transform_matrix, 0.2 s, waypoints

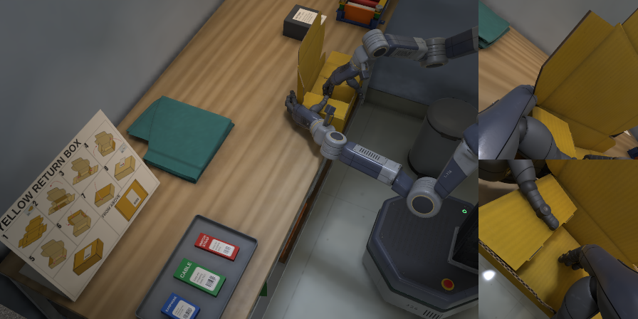R 509 -24 832, -25 -6 -97, 95 20 -25, 96, tips 15 -10 122, 21 104 125, 4 107 125, -13 106 122, -28 105 102. L 610 69 871, 16 -97 -17, -98 -17 4, 96, tips 22 11 123, 21 -105 125, 4 -106 125, -12 -107 121, -28 -104 102. Base. Camera 312 1185 2008, 27 -54 -79, -90 -44 -1
right matrix: -0.209 0.946 -0.249 0.509 0.978 0.201 -0.056 -0.024 -0.003 -0.255 -0.967 0.832; gripper: 0.096; thumb: 0.015 -0.010 0.122; index: 0.021 0.104 0.125; middle: 0.004 0.107 0.125; ring: -0.013 0.106 0.122; little: -0.028 0.105 0.102
left matrix: 0.068 -0.984 0.165 0.610 -0.163 -0.174 -0.971 0.069 0.984 0.039 -0.172 0.871; gripper: 0.096; thumb: 0.022 0.011 0.123; index: 0.021 -0.105 0.125; middle: 0.004 -0.106 0.125; ring: -0.012 -0.107 0.121; little: -0.028 -0.104 0.102
base: 0.000 0.000 0.000

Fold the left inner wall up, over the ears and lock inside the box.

right matrix: -0.219 0.916 -0.336 0.503 0.976 0.208 -0.069 -0.026 0.007 -0.342 -0.940 0.809; thumb: 0.013 -0.007 0.123; index: 0.020 0.105 0.124; middle: 0.007 0.112 0.126
left matrix: 0.059 -0.984 0.166 0.613 -0.167 -0.174 -0.970 0.066 0.984 0.029 -0.175 0.864; thumb: 0.012 0.007 0.123
